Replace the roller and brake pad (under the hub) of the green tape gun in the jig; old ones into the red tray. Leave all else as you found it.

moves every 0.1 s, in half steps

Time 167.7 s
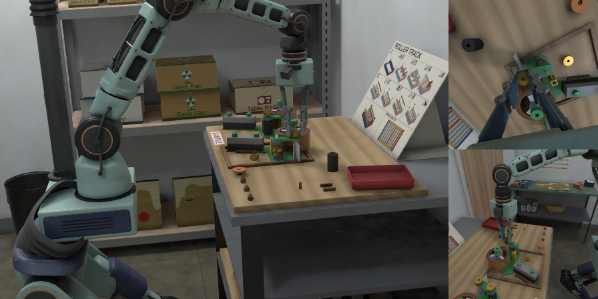C518 R545628680500600500400500498023e470534639

R500500500500390500500
R500500500500390498500
R500500498500390498500
R500500498498388500500
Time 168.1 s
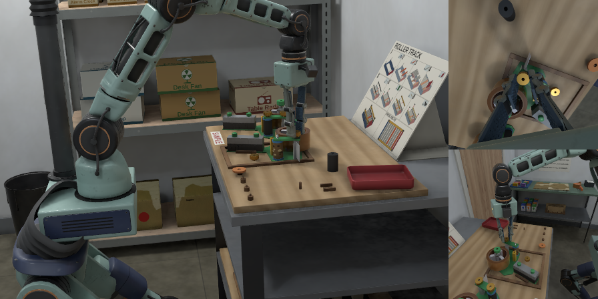C518 R544628680500600500434500425023e472535635

R500500500498388500500
R500498500500388500500
R500500500500388500500
R500500500500388500500
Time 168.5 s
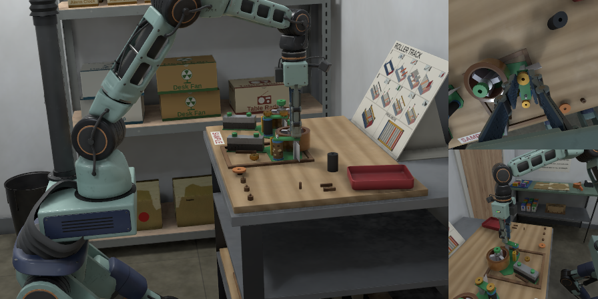C518 R544627680500600500512500401023e475537630

R500500500500402500500
R500496500500446500500
R500494500e505506491
R500494500500498500500
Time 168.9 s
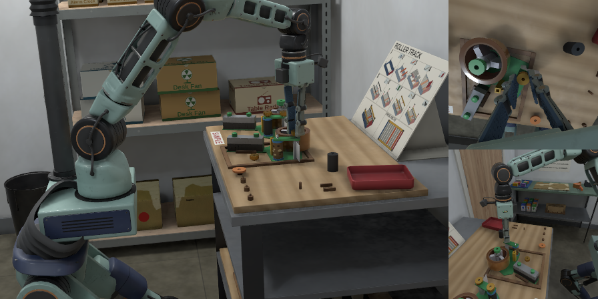C518 R544627680500600500555500416023e476538627

R500498500
hold
hold
R500488500
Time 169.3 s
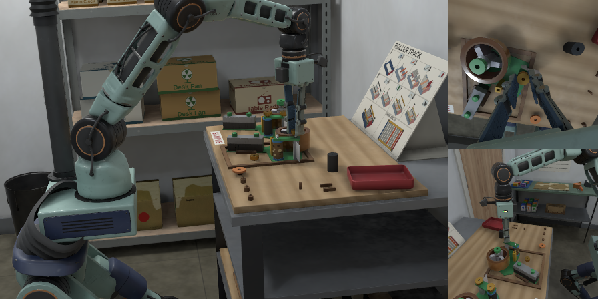C518 R544626680500600500555500416023e477539627

R504476499500504500500
R525474503500524500500
R549482508500550500500
R570506513500570500500
